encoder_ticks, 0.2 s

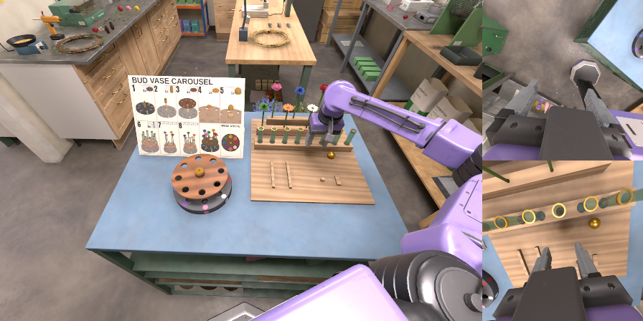R joints 101 79 75 95 -65 -94 69, 508 -478 112, 13 -5 -99, -42 -91 -1, 48. L joints 161 -17 -59 91 63 -114 -18, 374 453 443, 0 0 -100, 0 -100 0, 94. Torso joints 825. Base. Head -23 50. Camera 122 -30 637, 60 -25 -76, -38 -92 0
3194,2950,2896,3125,1308,978,2831,48,3882,1854,1376,3081,2761,747,1845,94,825,0,0,2048,1792,2613

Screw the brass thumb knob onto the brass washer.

3180,2987,2880,3038,1285,1039,2685,48,3881,1854,1376,3081,2761,747,1845,94,825,0,0,2048,1792,2613
